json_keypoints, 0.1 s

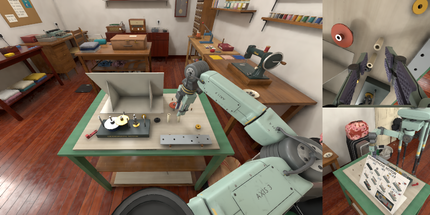R 680 -188 881, 19 11 -98, -96 -19 -21, 35. Camera 238 -14 1315, 73 -12 -67, -16 -99 0
{"arm": {"points": [657.7, -201.5, 998.1, 706.7, -182.5, 886.7, 653.7, -193.1, 875.3]}}

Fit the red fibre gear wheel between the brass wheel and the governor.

{"arm": {"points": [689.7, -206.4, 995.5, 734.0, -195.3, 881.2, 679.5, -197.2, 873.1]}}
